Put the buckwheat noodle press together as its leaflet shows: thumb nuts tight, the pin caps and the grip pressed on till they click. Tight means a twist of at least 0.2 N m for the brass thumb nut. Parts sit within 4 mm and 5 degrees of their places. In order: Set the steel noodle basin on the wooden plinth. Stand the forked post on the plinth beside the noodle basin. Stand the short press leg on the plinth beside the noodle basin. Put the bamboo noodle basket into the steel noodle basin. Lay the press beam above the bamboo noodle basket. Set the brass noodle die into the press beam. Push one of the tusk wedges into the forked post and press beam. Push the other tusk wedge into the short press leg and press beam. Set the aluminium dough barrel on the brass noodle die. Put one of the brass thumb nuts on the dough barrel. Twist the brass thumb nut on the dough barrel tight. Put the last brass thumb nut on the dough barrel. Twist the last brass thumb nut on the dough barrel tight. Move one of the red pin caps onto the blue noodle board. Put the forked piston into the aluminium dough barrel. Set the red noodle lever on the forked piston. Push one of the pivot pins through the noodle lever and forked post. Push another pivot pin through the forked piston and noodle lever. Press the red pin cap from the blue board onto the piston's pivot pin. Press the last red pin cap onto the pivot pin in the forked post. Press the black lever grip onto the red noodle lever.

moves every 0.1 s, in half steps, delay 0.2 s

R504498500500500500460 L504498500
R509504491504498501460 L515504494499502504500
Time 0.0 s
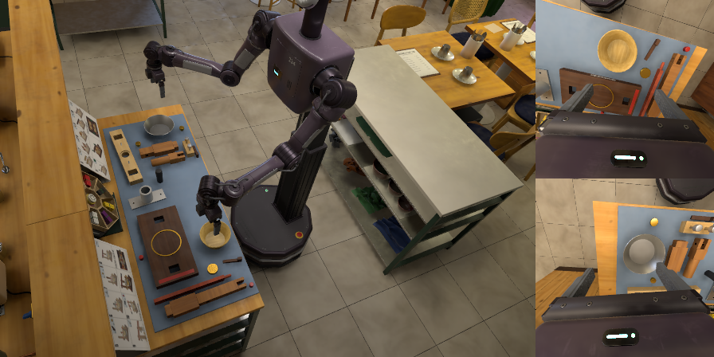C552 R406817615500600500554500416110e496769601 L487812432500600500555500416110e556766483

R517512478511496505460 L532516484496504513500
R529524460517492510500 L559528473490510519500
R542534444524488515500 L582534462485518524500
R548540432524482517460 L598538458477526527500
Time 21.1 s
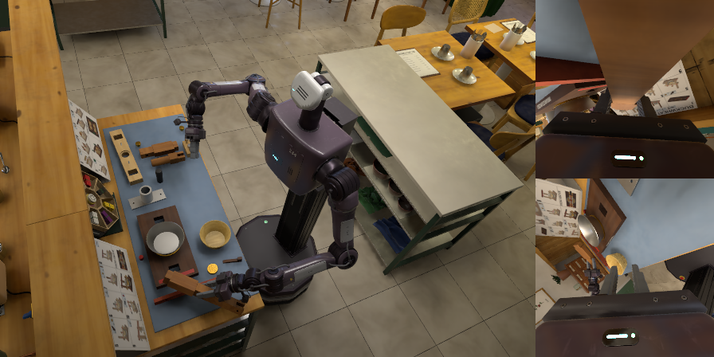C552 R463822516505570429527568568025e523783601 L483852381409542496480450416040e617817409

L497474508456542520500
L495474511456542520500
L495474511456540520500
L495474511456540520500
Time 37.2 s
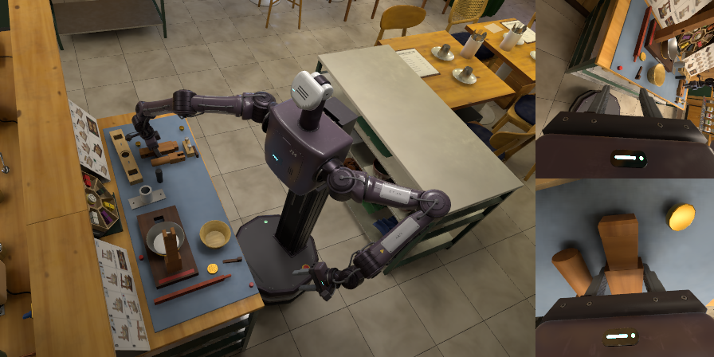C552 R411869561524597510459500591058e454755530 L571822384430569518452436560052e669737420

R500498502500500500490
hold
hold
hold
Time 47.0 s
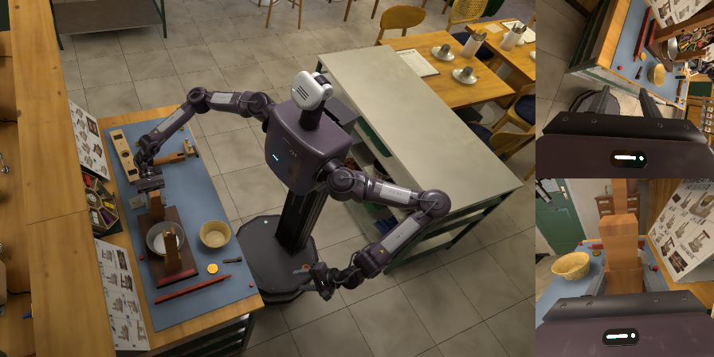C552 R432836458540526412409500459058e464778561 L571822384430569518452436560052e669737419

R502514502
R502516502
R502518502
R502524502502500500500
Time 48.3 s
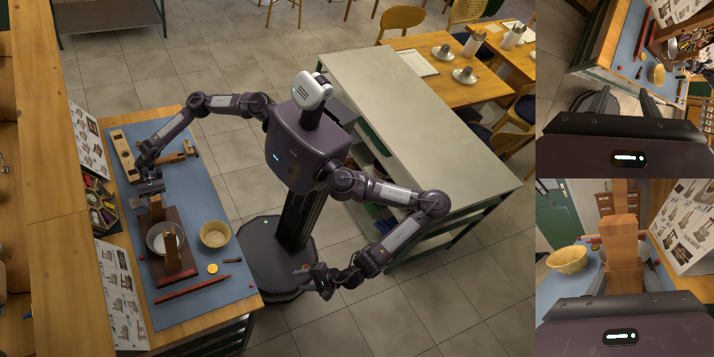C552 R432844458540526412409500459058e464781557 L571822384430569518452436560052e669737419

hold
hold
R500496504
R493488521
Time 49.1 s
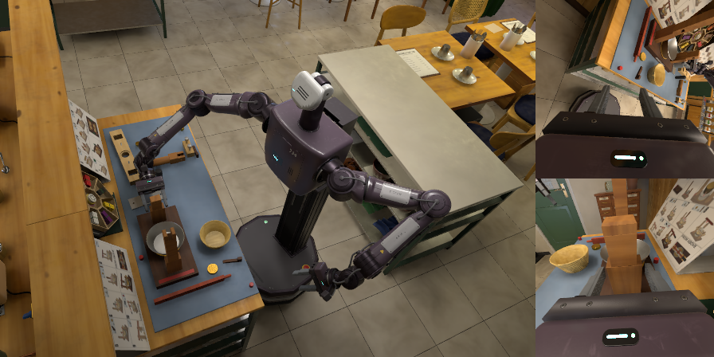C552 R430842464540527412409501459070e464777560 L571822384430569518452436560052e669737419

R533462556529494472460
R560460549538494467500
R586462542546494466467
R601466532553496469500
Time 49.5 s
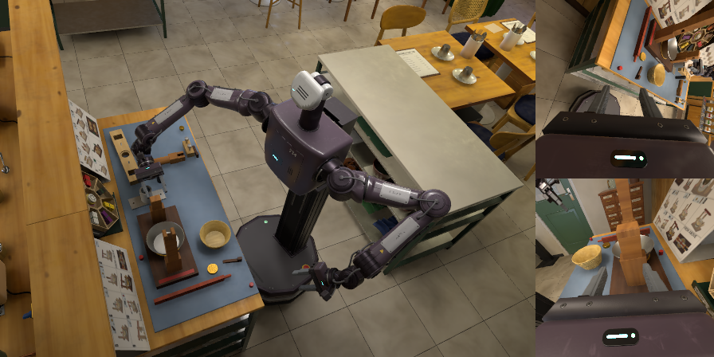C552 R432834477547533418412521458049e464768568 L571822384430569518452436560052e669737419

R606470523555498475500
R608476511556502481500
R607482499557506487500
R603490483560512495500
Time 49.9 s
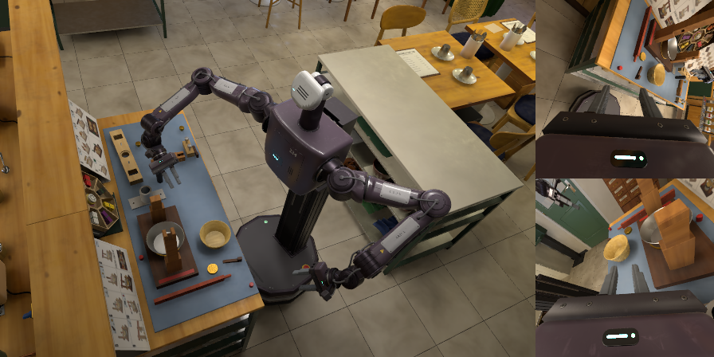C552 R454828483557552436420554473023e469760577 L571822384430569518452436560052e669737419

R592496464559516501500
R569506441553522508500
R545516422550526512500
R520524417546528514500
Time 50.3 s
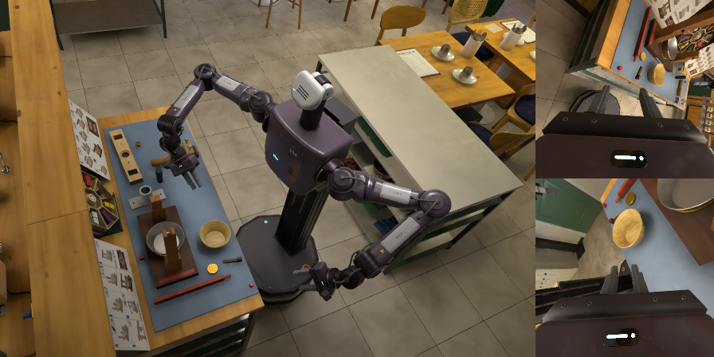C552 R475826477552574458421560508023e466761572 L571822384430569518452436560052e669737419

R502532421541528519500e452504371
R495536440530526518500e467482393
R495538462522524517500e480478420
R498534484516518514500e492490449 L503498506500500500500
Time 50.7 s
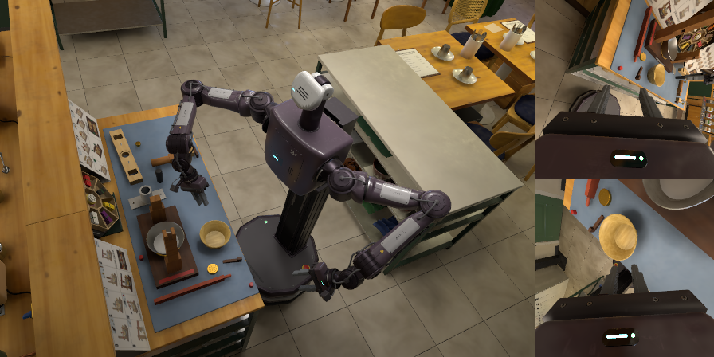C552 R478833459535591477419542542023e456762547 L571822383431570518452436560052e669737419

R500524496509512511500e496494470 Le497502494
R500514500
hold
hold
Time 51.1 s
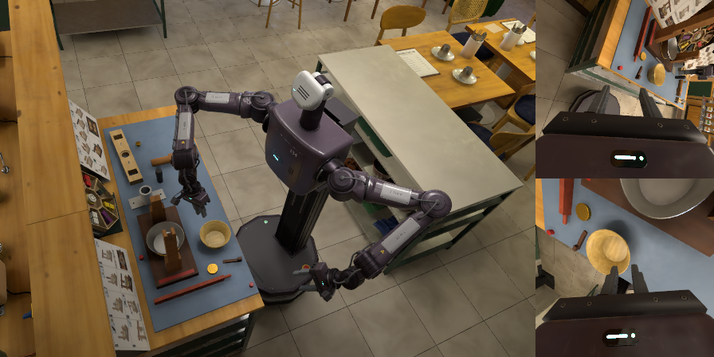C552 R478840455524596483422529556023e455761539 L571822384431569519452436559052e669737420

L500498502
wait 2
R499500504
R497500504
R499500504
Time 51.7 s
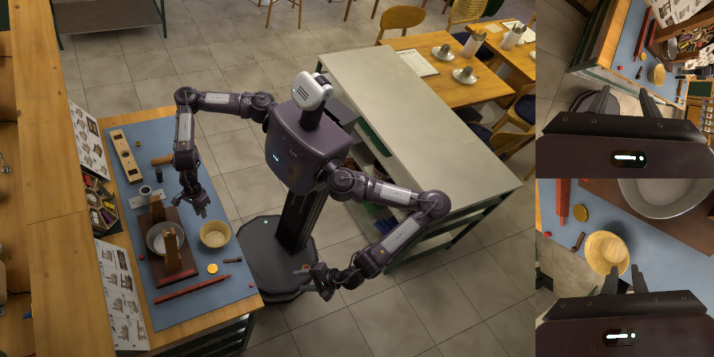C552 R477840455524596483422529555023e455760539 L571822384431569519452436559052e669737419

hold
hold
R506524499
R510548497
R512562497
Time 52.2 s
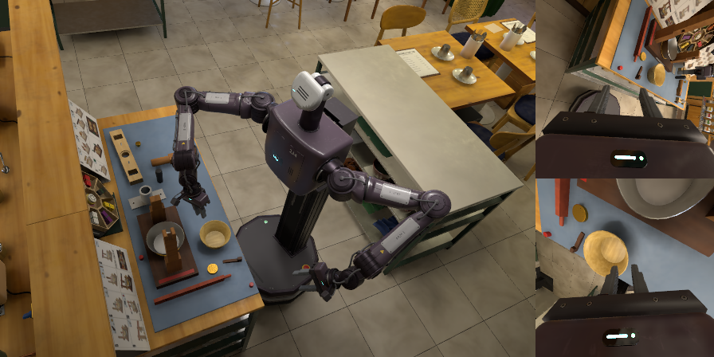C552 R477840455524596483422529555023e455761539 L571822384431569519452436559052e669737419

R511564495
R510554497
R506538499
R504520500
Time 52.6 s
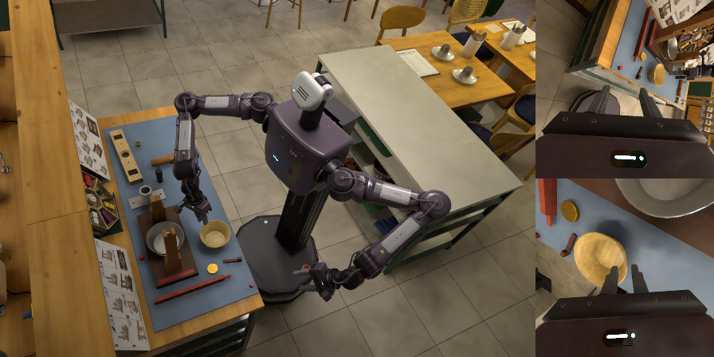C552 R480854454524596483422529555023e455768536 L571822384431570519452436559052e669737419

hold
hold
R500498504500500500477
hold
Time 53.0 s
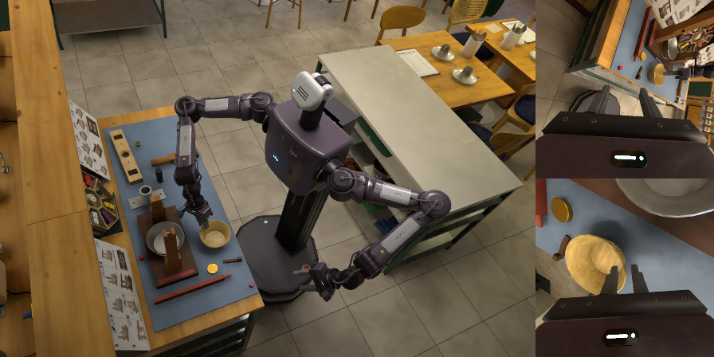C552 R480858453524596483422529555023e456769535 L571822384431569519452436559052e669737419

hold
hold
hold
hold
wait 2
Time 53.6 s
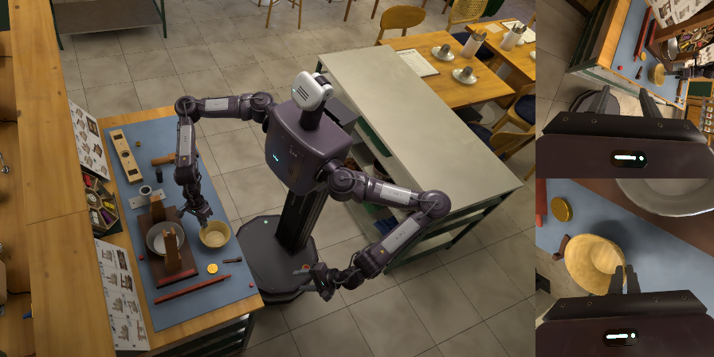C552 R480858453524596483422529555005e456769535 L571822384431569519452436559052e669737419

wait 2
R500478502
R498456502502504500500
R496438500502516502500
R492430499502532502500
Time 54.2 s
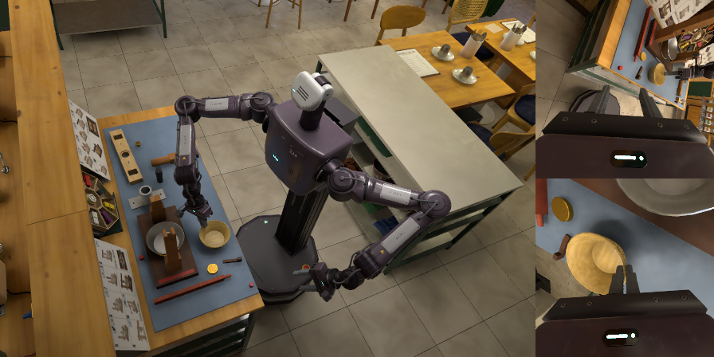C552 R480855453524596483422529556004e455767536 L571822384431569519452436559052e669737419

R482418498504546501500e496462513
R469408498504554501500e493438507
R457406495504556501500e497428506 Le500502496
R445416495502558502500e501434506 Le497498494
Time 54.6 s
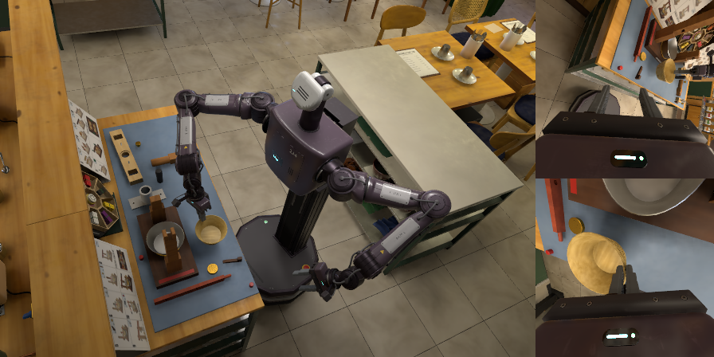C552 R477838453517596480441526576004e454758539 L571822384431569519452436559052e669738420

R428440489500558502500e502452500
R414468490500558502500e500476502
R412498491496556502500e501496496
R422524491494554503500
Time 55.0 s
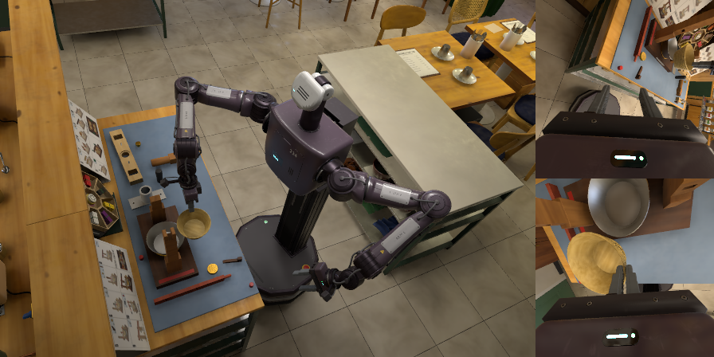C552 R463822450506597476479525595004e454747540 L572822384430569519452436559052e669737419

R447538494494546501500
R471544497496536500500
R490538501496524500500
R498526502496516500500
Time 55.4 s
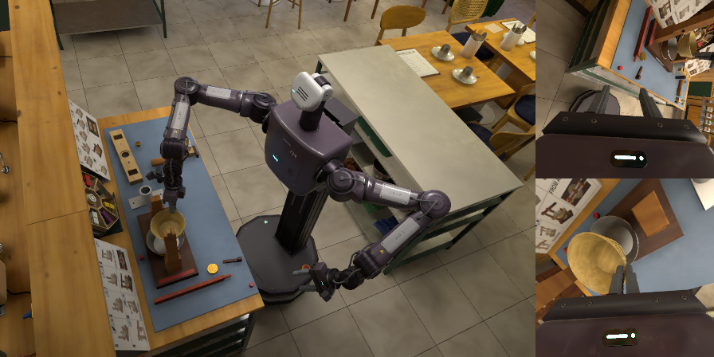C552 R448828448495596473516527595004e454751540 L571822384431570519452436559052e669738420

R500510502498508500500
R500502502
hold
hold
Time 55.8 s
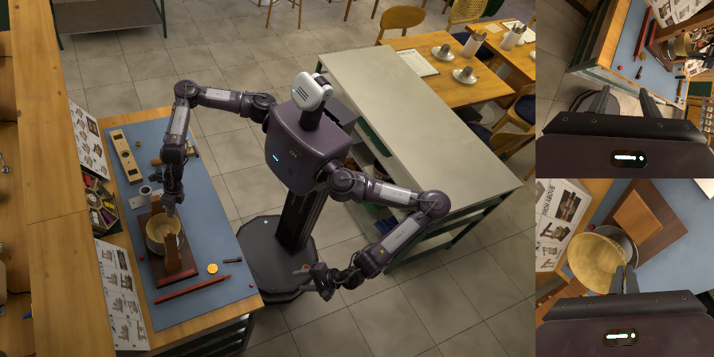C552 R447833448492596472526529592004e454753540 L571822384431569519452436559052e669738420

R502516502498498502500
R502534500496498502500
R500544502494498503500
R500542502494496503500
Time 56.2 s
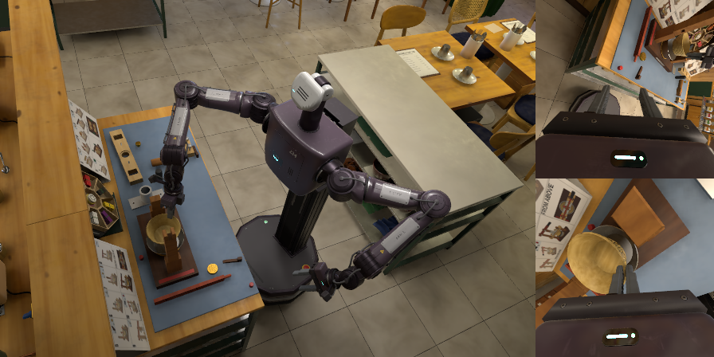C552 R447837448492595471524530592004e454755540 L571822384431569519452436559052e669738420

R502538502496496500500
R502530502496496500500
R500522502
R500518502
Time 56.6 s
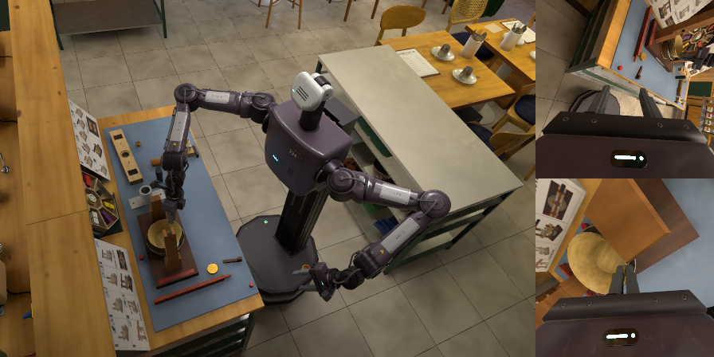C552 R448846448492594468521533592004e455759541 L571822384431570519452436559052e669738420

R500516502
R500514502
R500508502
hold
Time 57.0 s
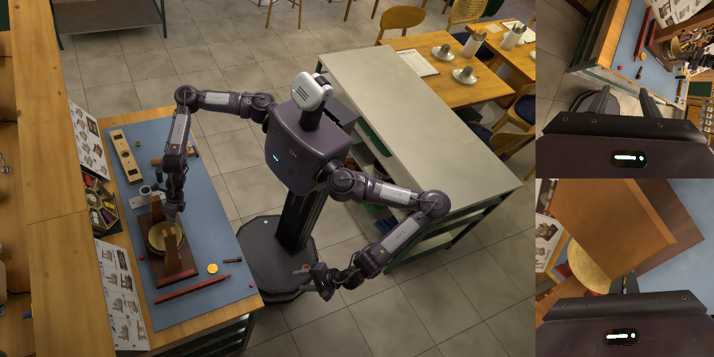C552 R447850448492594468521533592004e455761541 L571822384431570519452436559052e669738420

hold
hold
R502502504500500500521
hold
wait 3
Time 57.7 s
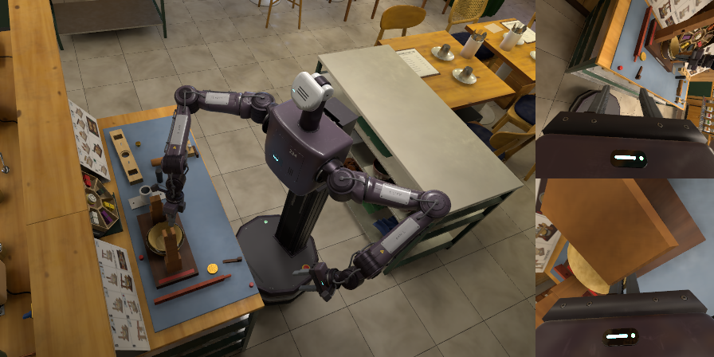C552 R447850448491594468521534592004e455761541 L571822384431570519452436559052e669738420

hold
R500502504
hold
R501490508
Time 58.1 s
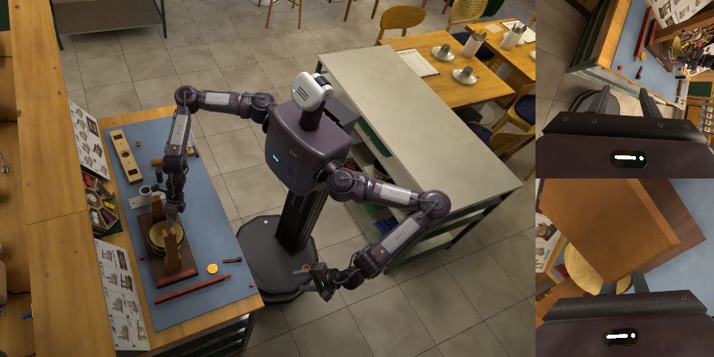C552 R448850447491594468521534592025e455761541 L571822384431569519452436559052e669738420

R504466516e500480516
R504444520e501472524
R505434526e503472526
R500428530e504472534
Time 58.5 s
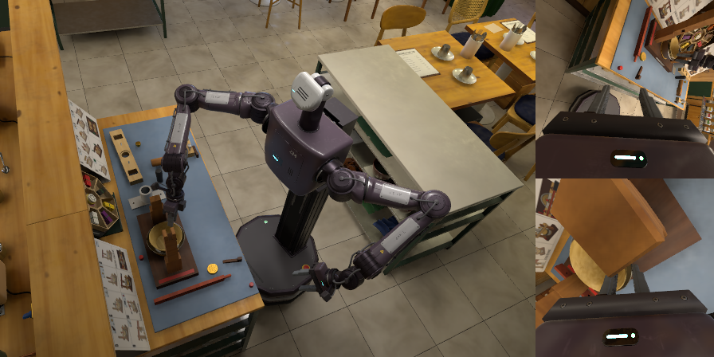C552 R448845449492594467521534592025e455757544 L571822384431570519452436559052e669737419

R489422538e509474537
R474418548500500500540e512472545 Le498500496
R461412557500500500540e516470550
R454412564502502500540
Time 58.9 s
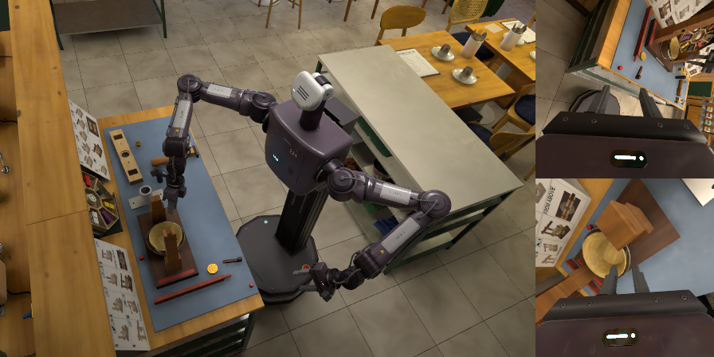C552 R446829457491594467521534592025e457751554 L571822384431569519452436559052e669737419

R446416569502504500540
R439426576506508499540e519472538
R435436581510518501540e515462522
R430448585514526502532e514454514
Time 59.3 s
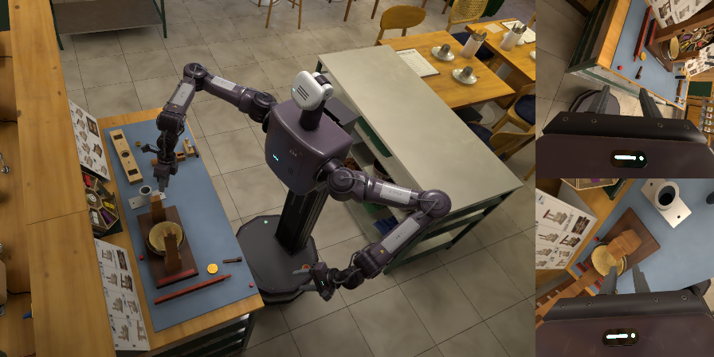C552 R435810471490594469523533592041e461745564 L571822384431570519452436559052e669737419

R427462592518530502500e513450506
R423476596518532502500e510458501
R421490598521534504500e507462495
R421506598521534504500e500470484
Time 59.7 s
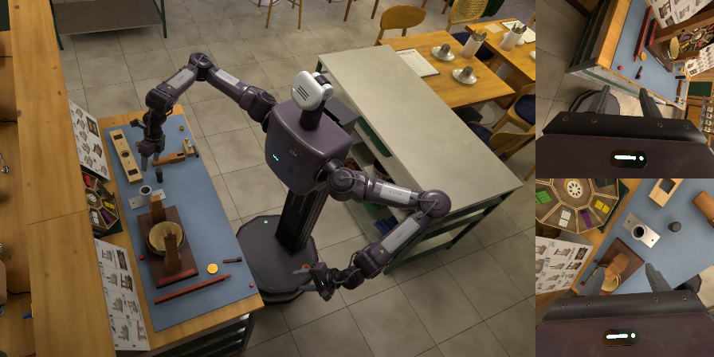C552 R419800490485597482541523588080e465736567 L571822384431570519452436559052e669737419

R423522598521536504500e496482480
R427538594523536505500e489494473
R430552589523536505500e481504464
R436566585521534504500e479512460
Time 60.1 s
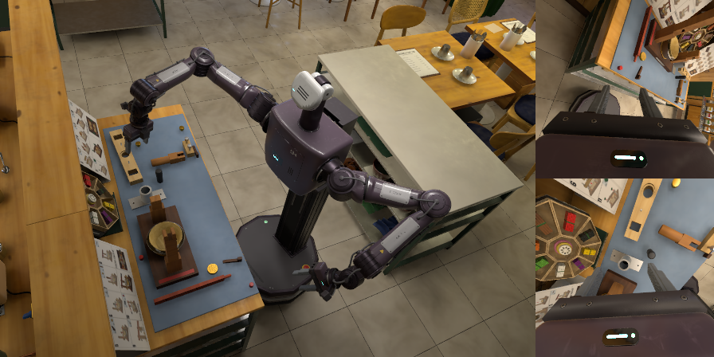C552 R402803511481598501563512577080e464732564 L571822384431570519452436559052e669737419

R441574580519532504500e476518455
R447582573519530504500
R450586567517526504500
R457586556513520504500
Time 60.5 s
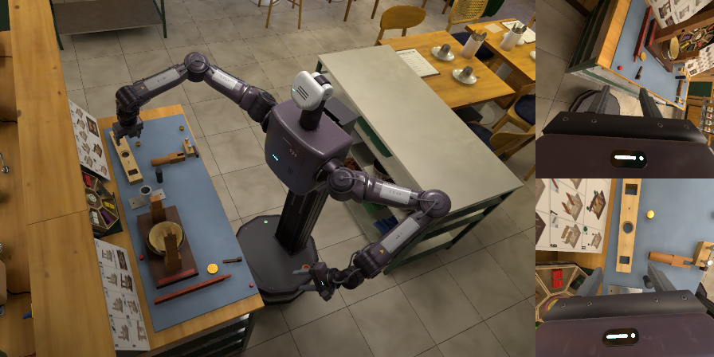C552 R388817529482596520580503560080e459736554 L571822384431570518452436559052e669737419

R467580544506510503500e483558464
R478568533502504502500e489558477
R489550524e494542485
R495530511
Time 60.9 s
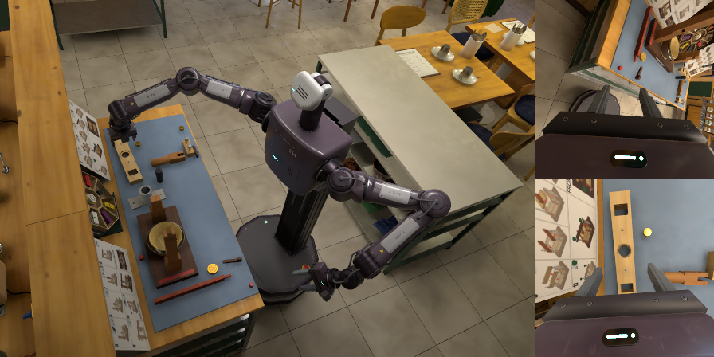C552 R379836541484594529587500549080e455747546 L571822384431570518451436559052e669737419

hold
R502500498
hold
hold
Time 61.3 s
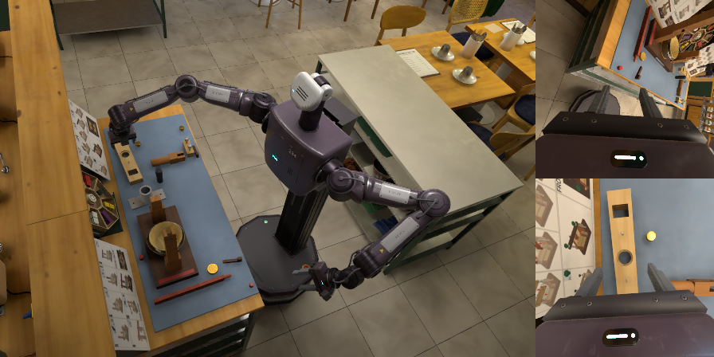C552 R378841543484594529587500549080e455750545 L571822384431570518452436559052e669737420

hold
hold
R504498500
hold
hold
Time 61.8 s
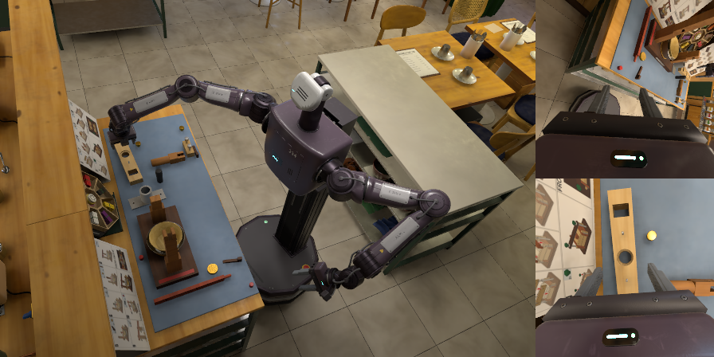C552 R378841542483594529587500549080e455750545 L571822384431570518452436559052e669737420

hold
R499524508
R496550513
R494564515
R494568517500500502500
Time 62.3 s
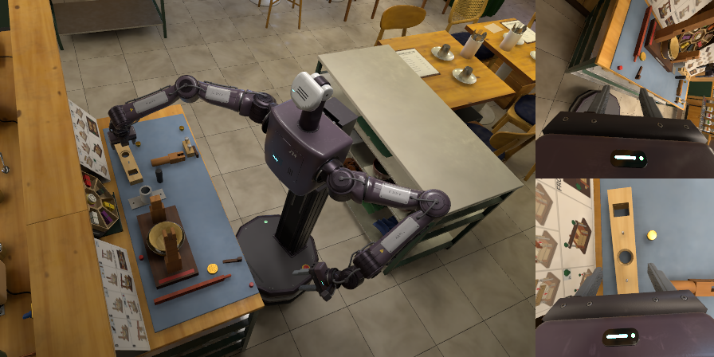C552 R378845543484594530587500549080e455754543 L571822384431570518452436559052e669737420

R494570517
R494568517e507580445
R496556513e514582438
R499542510e516562452
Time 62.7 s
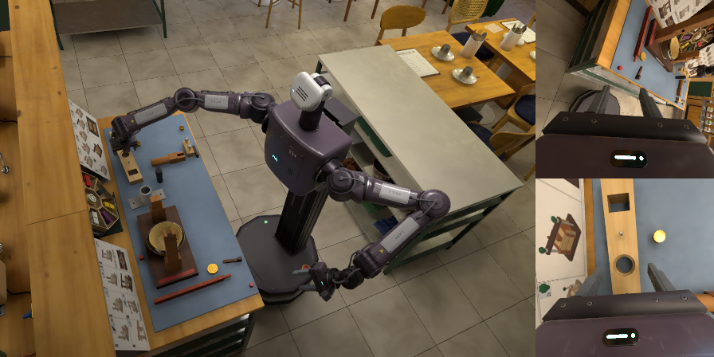C552 R376861547483594530587500549080e455767535 L571822384431570518452436559052e669737420

R498518502e509532475
hold
hold
R504496501500500500460
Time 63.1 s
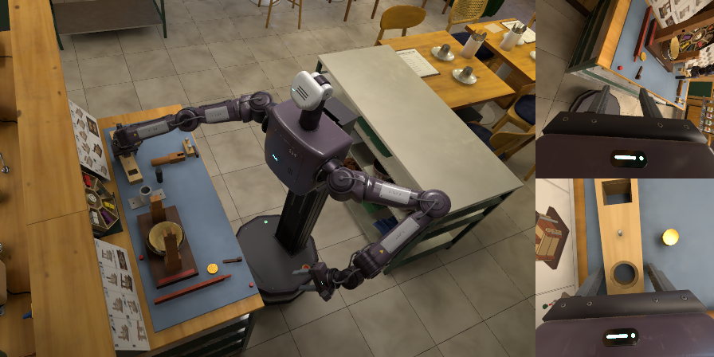C552 R375869548483594530587500549080e457776529 L571822384431570519451436559052e669737419

R504498501500500500460
R504498501500500500460
hold
hold
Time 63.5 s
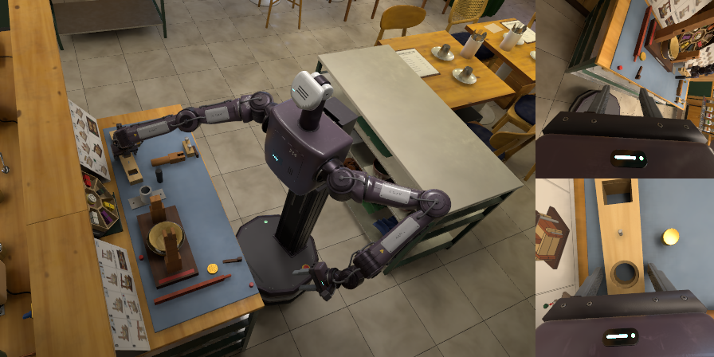C552 R375869548483594530587500549080e458776529 L571822384431570519452436559052e669737419

R504496501500500500460
R504496501500500500460
R504496501500500500490
R504496501500500500490
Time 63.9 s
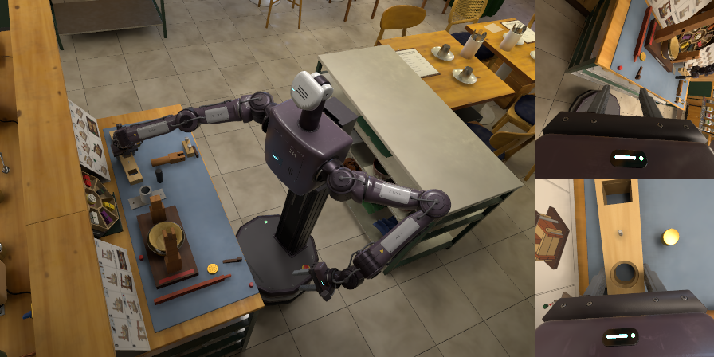C552 R375868548483594530587500549060e457776529 L571822384431570519452436559052e669737419

R504496501500500500490
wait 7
R506494501
hold
hold
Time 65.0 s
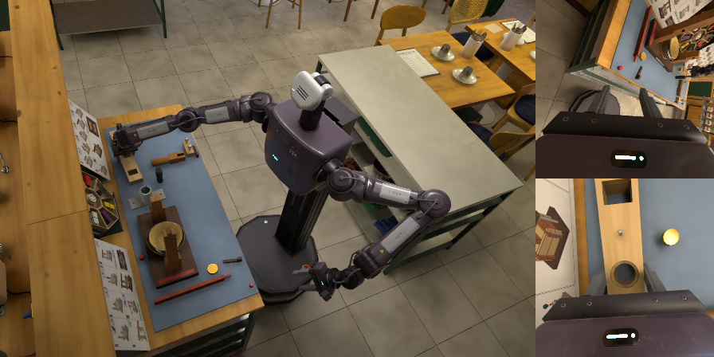C552 R375868548483594530587500549060e457775529 L571822384431570518452436559052e669737419

hold
R504474500
R506450497500496500500
R511438491495486495500
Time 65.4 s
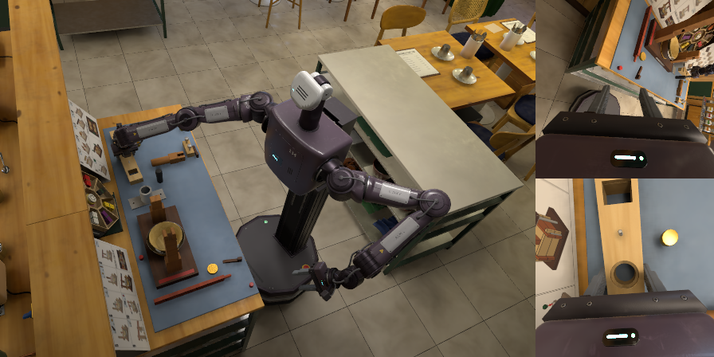C552 R375868548484594530587500549060e457773531 L571822384431570518452436559052e669737419

R521436477491474489500
R533432460486462488500
R543430440484454486500
R549430427484448484500
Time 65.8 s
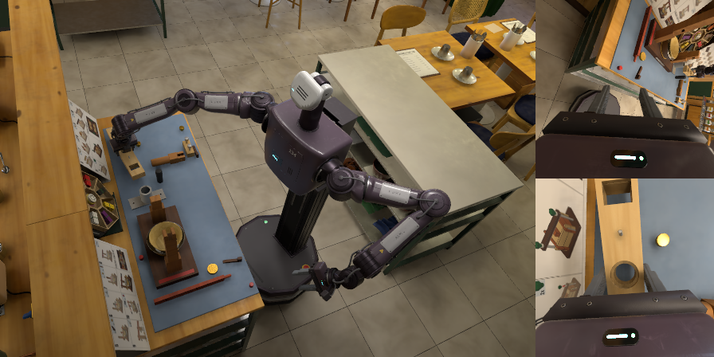C552 R377855545484596523579498562060e455757547 L571822384431570519452436559052e669737419

R555434421484444486500
R556438418484442488500
R558440418485442490500
R558440418485442492500
